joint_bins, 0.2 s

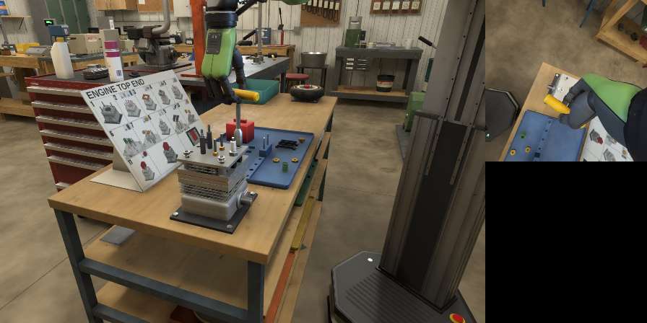R joints 64 0 27 -91 -23, 636 -168 1100, -55 -23 -80, 74 31 -60, 14, tips 16 33 124, 21 62 126, 5 62 125, -13 61 122. Torso joints 924. Base. Camera 995 399 1240, -50 -76 -42, -84 55 -1

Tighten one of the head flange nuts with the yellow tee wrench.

128 128 128 129 124 0 128 128 128 128 128 128 128 128 128 128 128 128 128 128 128 128
